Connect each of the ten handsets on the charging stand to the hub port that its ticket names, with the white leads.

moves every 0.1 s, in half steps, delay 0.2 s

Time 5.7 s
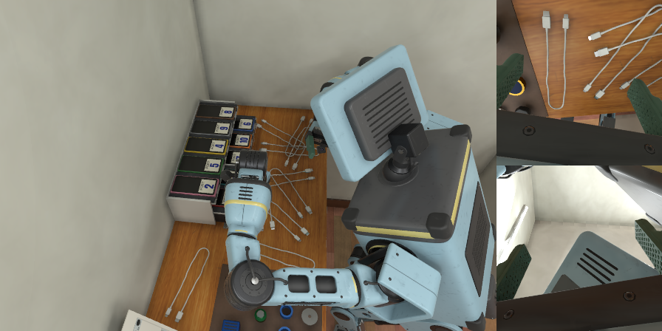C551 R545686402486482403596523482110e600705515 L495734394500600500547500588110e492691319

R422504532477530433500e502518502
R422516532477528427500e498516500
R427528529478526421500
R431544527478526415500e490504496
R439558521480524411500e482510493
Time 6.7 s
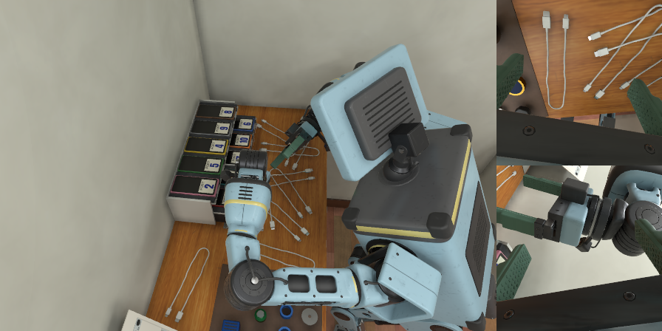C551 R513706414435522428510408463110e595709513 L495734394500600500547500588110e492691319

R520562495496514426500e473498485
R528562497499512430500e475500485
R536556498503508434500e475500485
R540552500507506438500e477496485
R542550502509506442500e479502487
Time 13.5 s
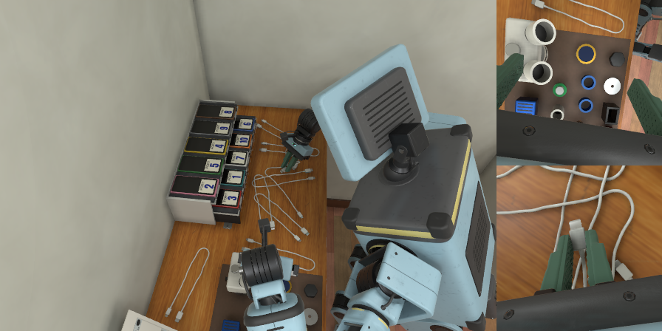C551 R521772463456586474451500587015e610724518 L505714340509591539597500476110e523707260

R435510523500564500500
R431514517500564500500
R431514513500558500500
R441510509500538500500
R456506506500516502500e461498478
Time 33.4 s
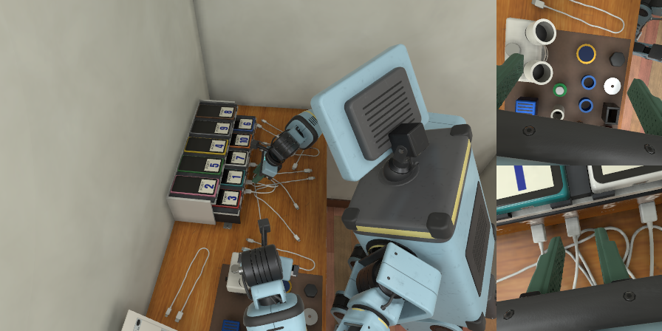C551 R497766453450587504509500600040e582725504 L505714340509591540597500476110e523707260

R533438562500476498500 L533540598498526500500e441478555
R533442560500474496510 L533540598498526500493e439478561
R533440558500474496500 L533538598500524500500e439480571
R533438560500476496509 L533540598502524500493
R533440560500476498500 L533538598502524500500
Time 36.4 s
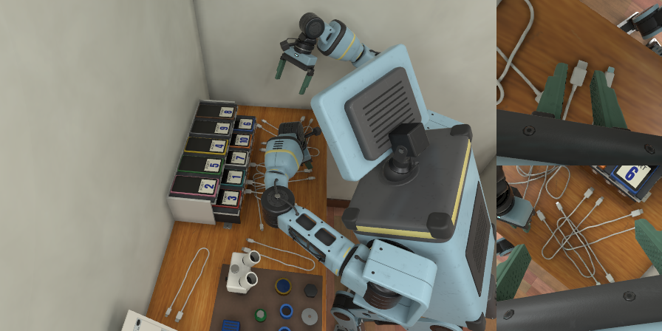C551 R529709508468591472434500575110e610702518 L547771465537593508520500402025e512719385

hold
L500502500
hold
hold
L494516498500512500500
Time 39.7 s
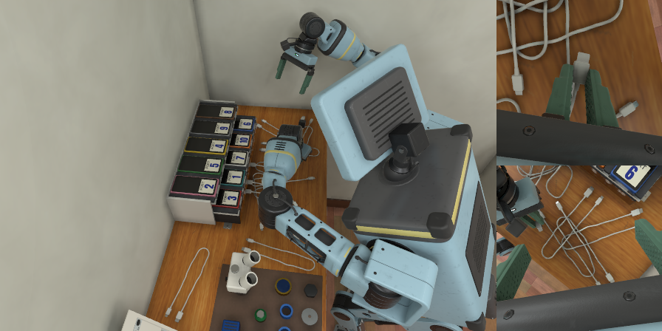C551 R529709508468591472434500575110e610702518 L537771474520593532585500447015e508714381

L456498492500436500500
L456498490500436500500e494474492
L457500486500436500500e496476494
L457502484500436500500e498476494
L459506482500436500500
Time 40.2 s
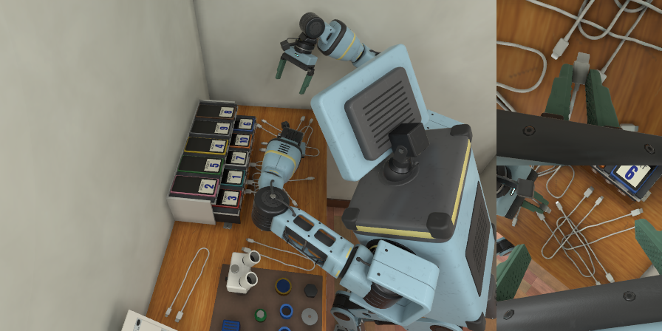C551 R529709508468591472434500575110e610702518 L524770472498593537600500505015e506707378

L459506480500436500500
L461508478500436500500
L461506478500436500500e506492506
L461508476500436500500e508490508
L461508474500436500500
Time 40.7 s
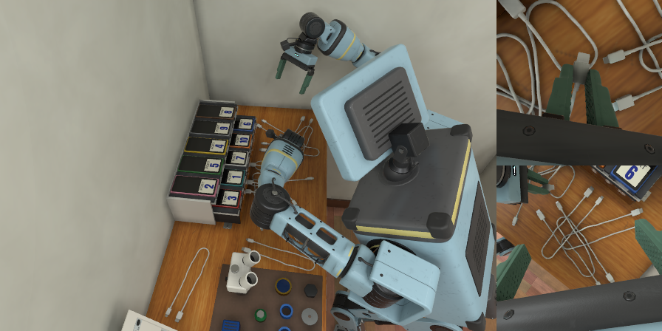C551 R529709508468591472434500575110e610702518 L513772466477593530579500561015e506704378

L463510474500436500500
L463510474500436500500
L461510476500440502500e509506512
L459508486500458502500e508506510
L460506496500478500500e504504504
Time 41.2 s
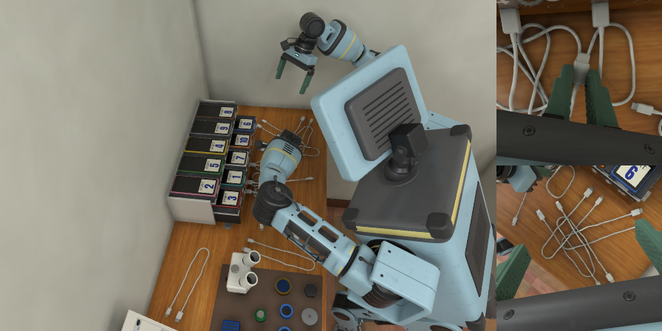C551 R529709508468591472434500575110e610702518 L503774459464593511530500595015e508705380

L474504499e500506502
hold
hold
hold
L492496500
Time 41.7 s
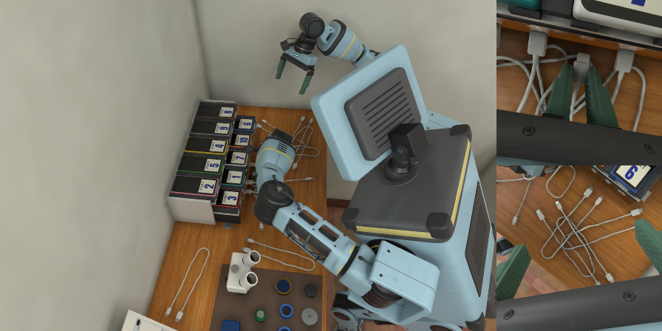C551 R529709508468591472434500575110e610703518 L496775458462592506516500599015e508706381

L484494499
L482496499500498500500
L484500501
L484500503
L478498503
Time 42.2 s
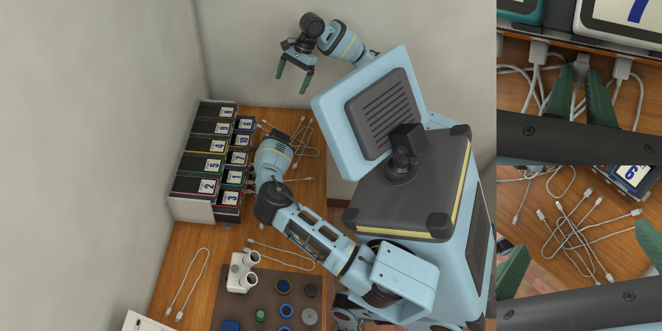C551 R529709508468591472434500575110e610703518 L493774458462593505515500599015e508706381

R498500500 L472498505
L470500505
L474500505
hold
hold
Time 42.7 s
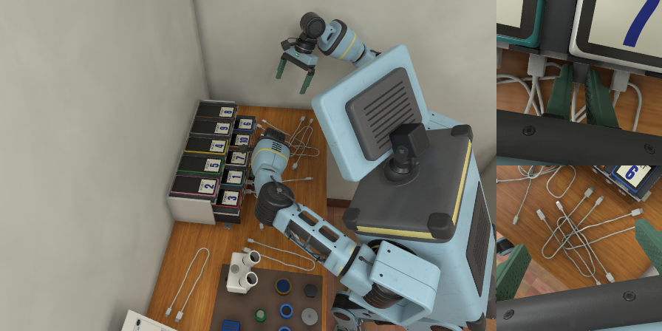C551 R529709508468591472434500575110e610702518 L491774458464593505515501599015e508707381

L488500501
L496500502502500506510
L496500500502502504507
L506498500
L522478497
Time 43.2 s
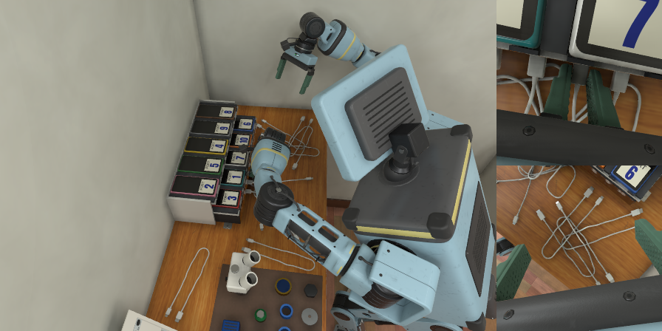C551 R529709508468591472434500575110e609702518 L490774458463593505514501599025e508707381

L536456494500498500500e502462496
L525430487500492502500
L509414482500486502500
L501406482500484500500
L499404482500484500500e507446488
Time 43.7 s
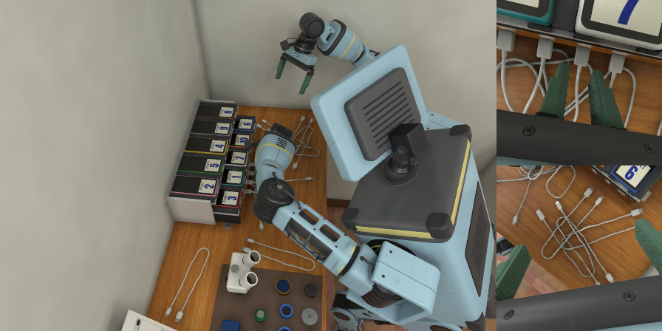C551 R529709508468591472434500575110e609703518 L496763456461592504511500599022e508698378

L497404482500482502500e512444493
L497402482500482502500
L499404482498484502500
L495404478498484502500
L496418460500482502500
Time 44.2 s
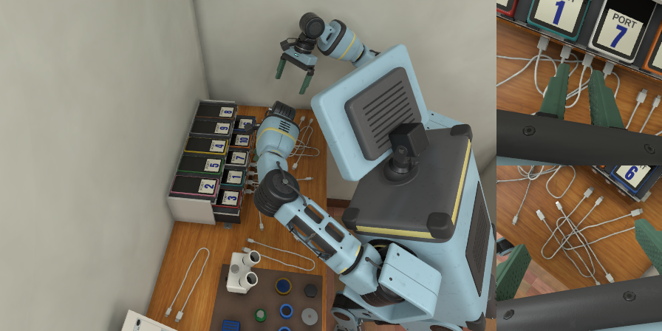C551 R529710508468591472434500575110e610702518 L495736451460592499496500600022e511684376

L493432436500480502500e492454454
L490462411500480502500e477460433
L491488395500480502500
L489500389498480500500
L489502389498482500500
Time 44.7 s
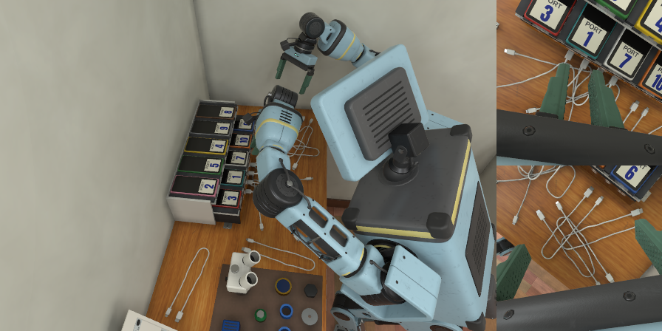C551 R529709508468591472434500575110e610702518 L494719434459591491479500598022e507674361

L489502389498482500500e474490407
L491500387498480502500e482490407
L491500387498480502500e486496405
L489502389498482500503e489504403
L481500389498480500500e493508404
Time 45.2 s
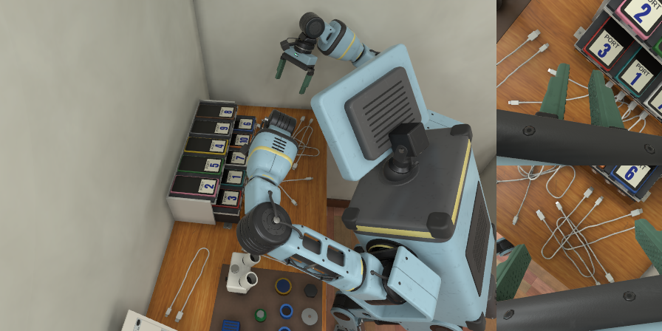C551 R529709508468591472434500575110e610702518 L491719404460590484462500592022e500672335

L471502395498480500500e498510410
L453502404498480502500
L436500413498482502500
L426500420498482500500
L420500422498480502500
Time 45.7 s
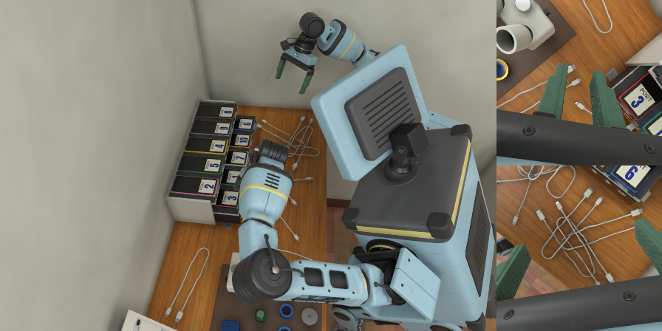C551 R529709508468591472434500575110e610702518 L483719376462589476446500584025e499676311

L420500424498482502500e506518452
L420500424498482502500e508514458
L419498426498482502500e506516466
L419500426498482502500e503516474
L418500424498482504500
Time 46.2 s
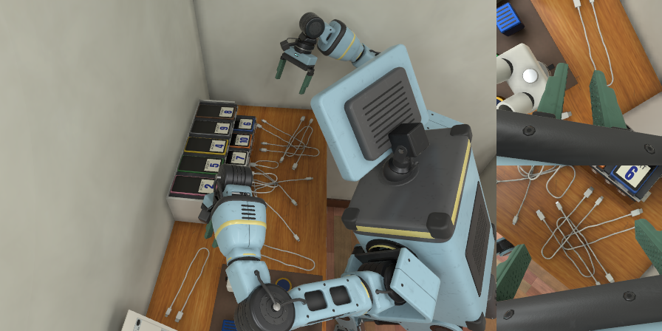C551 R529709508468591472434500575110e610702518 L461719355467589469432500573025e500682298

L423506428498482504500
L437532441498480502500
L452562456498480502500
L469584471498482502500e490530498
L483592483498484502500e490528502
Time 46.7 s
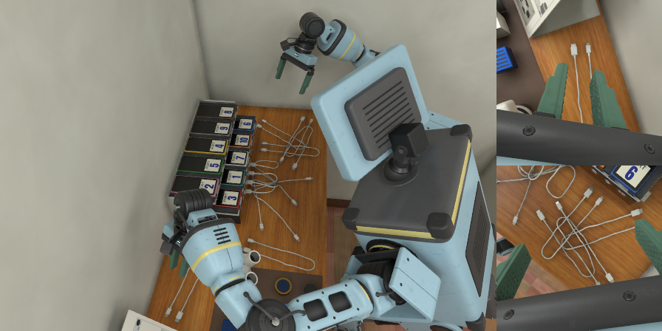C551 R529709508468591472434500575110e610702518 L442724336473588462420501559025e499688295

L488596489498484502500e488532505
L490596490500484502500e488538503
L488596489500484502500e488538507
L489596487498486502500e487536511
L490598490498486502500e487534515
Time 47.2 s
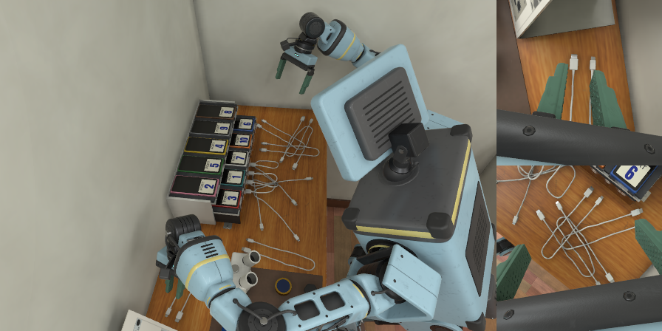C551 R529709508468591472434500575110e610702518 L437749332478587456411500546025e496697296

L490588490500486502500e487532517
L494556492500490500500
hold
L500500502
hold
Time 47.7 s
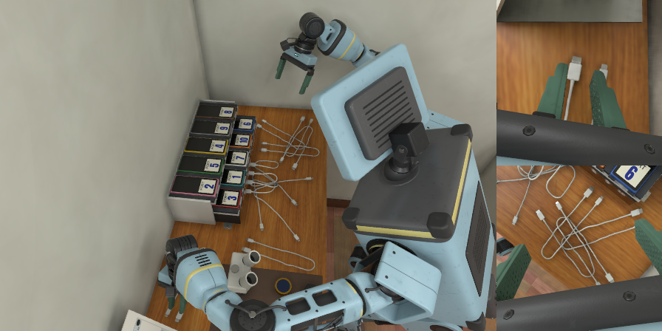C551 R529710508468591472434500575110e610702518 L435770329483586453406501535025e494704299

L500502500
L502520498
L504538496
L502540496502500500500
L500532498
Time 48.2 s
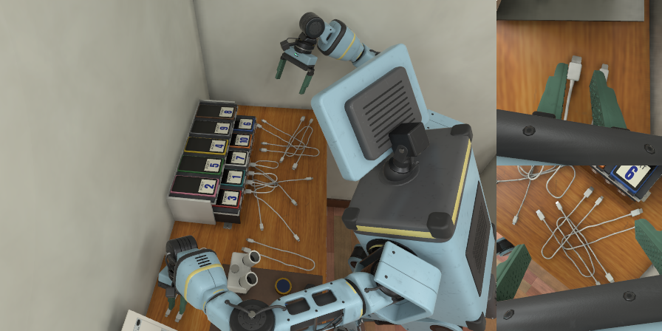C551 R529709508468591472434500575110e610702518 L435773329483587453406500535025e494706299

L500526500
L502522500
L500512500
L500508500500500500500
hold
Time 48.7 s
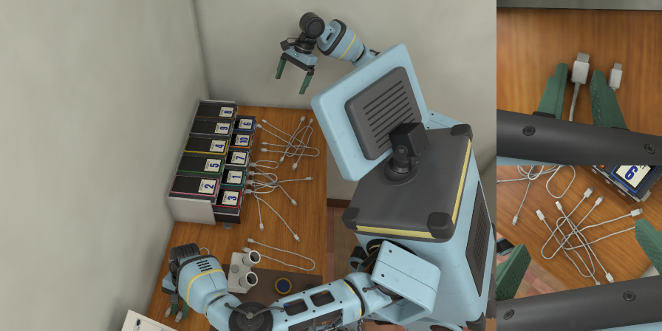C551 R529709508468591472434500575110e610702518 L436780328483587453406500535025e493708300

hold
L500508500500500500475
hold
hold
hold
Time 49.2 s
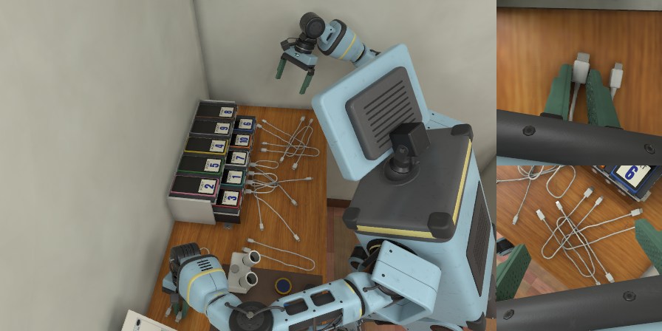C551 R529709508468591472434500575110e610702518 L436780328483586453406500535015e493708300

L499496516502506500500
L504474542502514500500
L509456570500522500500e493472526
L514454587500528500500e492468538
L517458597500532500500
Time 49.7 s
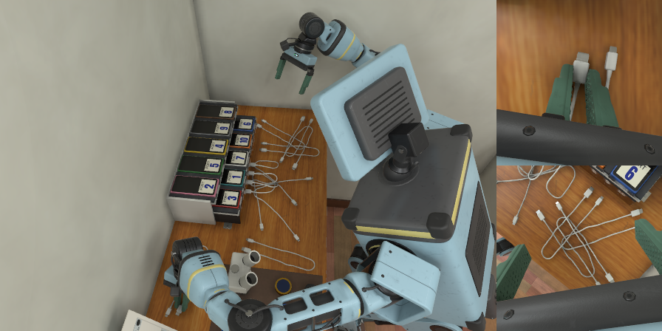C551 R529709508468591472434500575110e610702518 L437775337478587455410500544015e492706302

L517462599500534500500
L523464597500534500500
L531464598500534500500e496476544
L538464594500534500500e498474542
L542464592500534500500e500474542
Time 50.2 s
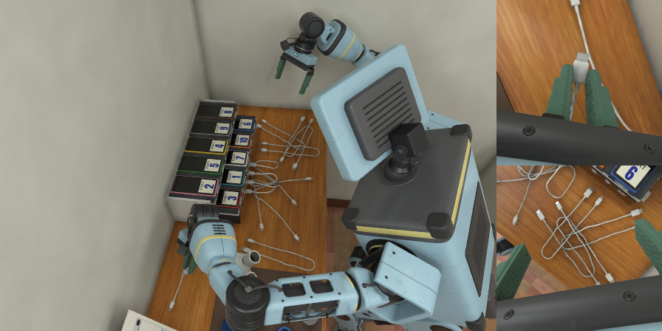C551 R529709508468591472434500575110e610702518 L443764363465587464428500569015e491699314

L550472584500534498500
L564478579500536498500
L577490566500536500500
L590502548500534500500e501490512
L598510537500532498500e502490510
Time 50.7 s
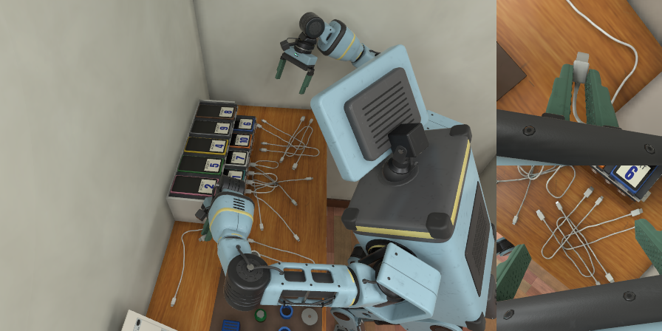C551 R529709508468591472434500575110e609703518 L458757386455586478455500589015e491695323

L599512533500532498500e501490512
L598516535500534498500e501494522
L594518539500534500500
L580528550500534500500
L555540561500534498500
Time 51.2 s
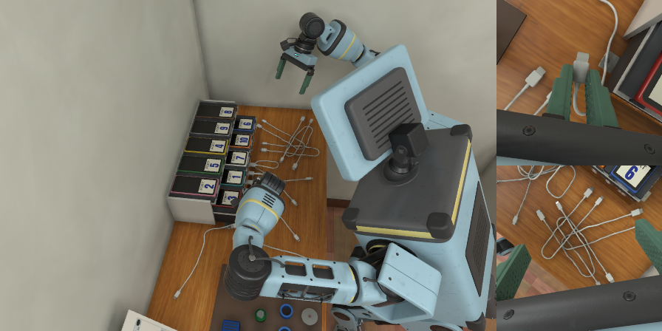C551 R529709508468591472434500575110e610702518 L485761396450586493486500599015e491693329

L533548568500532498500e501524558
L517550571502530500500e503524556
L499540558502522500500
L478526535502512500500
L473512515
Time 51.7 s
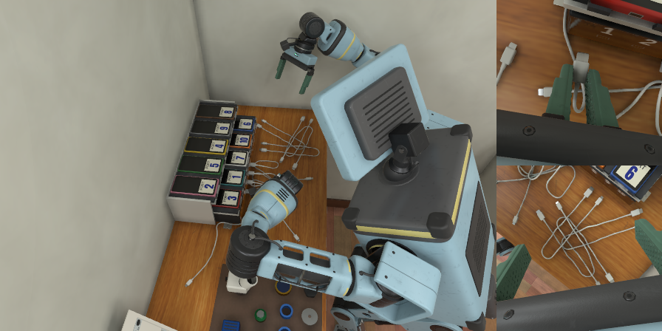C551 R529709508468591472434500575110e610702518 L493772413450587506513500599015e491699343

L486504503500502500500
hold
hold
hold
L492500502
L486500503
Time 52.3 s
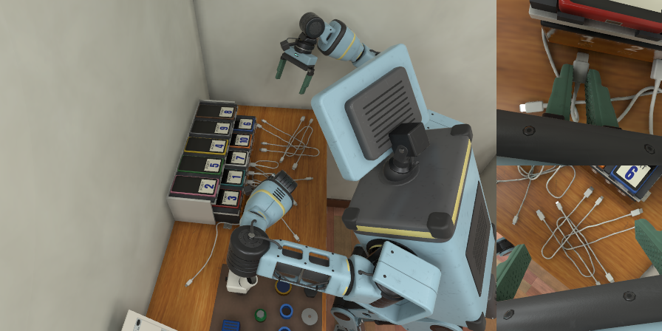C551 R529709508468591472434500575110e610702518 L490774415450587508515500599015e491700343

L486500503
L486500501
L482500501
L476500503
L470502505
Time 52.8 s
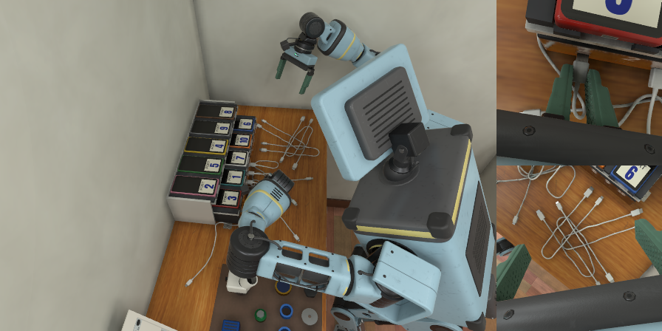C551 R529709508468591472434500575110e610702518 L487774415451587508516500599015e491701343

L468502504
L474500503
hold
hold
L486502501
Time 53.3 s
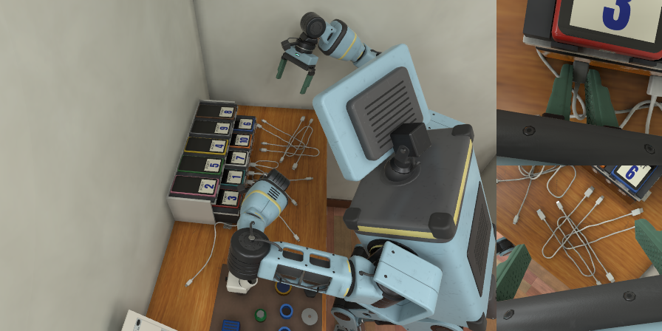C551 R530709508468591472434500575110e610702518 L485774416453588507516500599015e491701342

L494502500502498506510e500496504
L496502500502500504507e504492506
L500502500e502496504
hold
L504494500
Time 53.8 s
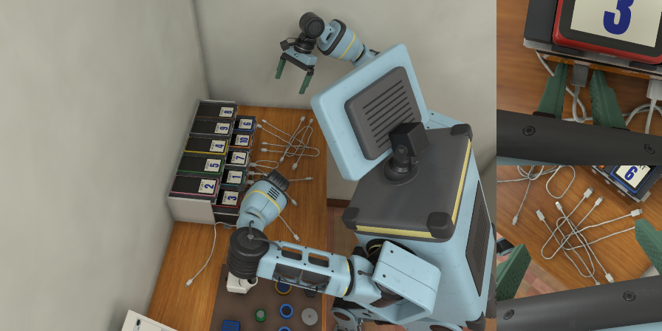C551 R529710508468591472434500575110e609703518 L484774416451587508515500599022e491700343

L518478495500502500500
L533454490500506500510
L535430480500522500500
R498506498500502500486 L527416471498536498513
R484540489500516502500 L524410465498542496500e508450418
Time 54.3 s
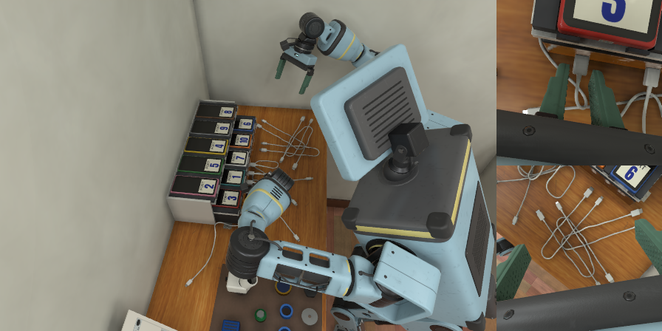C551 R529709508468591472434500575110e610702518 L489767414451587510520500598032e491695338

R471578483498532502474 L526408465498544496509e514450417
R465598480496540504500 L526408465498546498500e518458415
R465596480498540504486 L526408465498546498509
R465596480498540504500 L526408461498546498500
R465596480498540504485e508530502 L524414457498546498509
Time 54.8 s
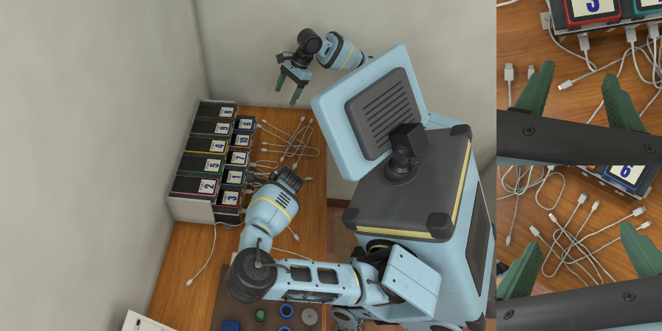C551 R523726505461590480454500589075e613711519 L497742405461588527557500582057e495684315

R465596480498540504500e498530500 L521428445496546496500e518514417
R465594480498540504485e488536495 L517442431496546496509e514540413
R465596478500540504500e482538493 L510462418498544498500e522548407
R465598480500540504487e476536491 L504480412498542498508
R461586476500538506500e461538484 L504486410496540498500
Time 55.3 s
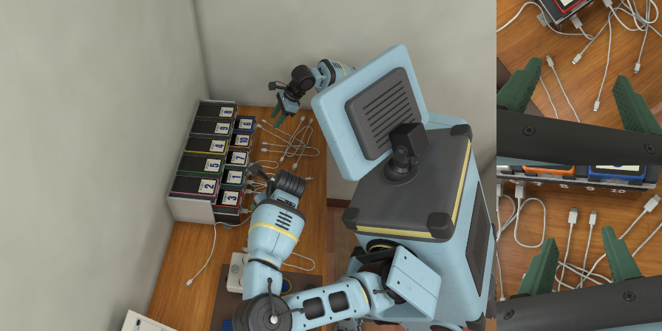C551 R513753499453588495490500600039e611721519 L503722389478589539587500550078e501689291

R459576476500536504500e455540480 L504486408496540500508
R473546485500522502500e471522487 L502486410496540500500
R490516496e490508496 L502486408496540498508
L504484408496540498500
R502500500500500500500 L504484408496540500508
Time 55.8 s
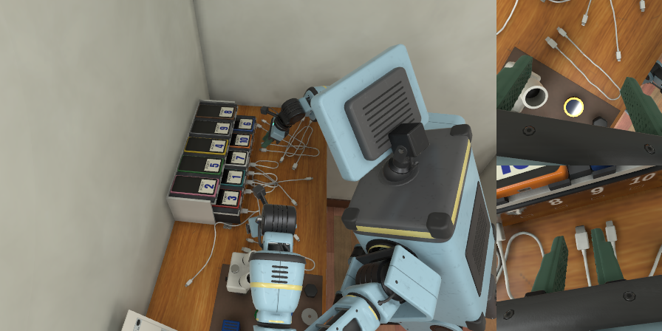C551 R504772494451587509518500598026e603728515 L504718365494590543599500513100e513700269

L502486408496540500500
L502488412496538500500
L503492446498524500500
hold
L498500498
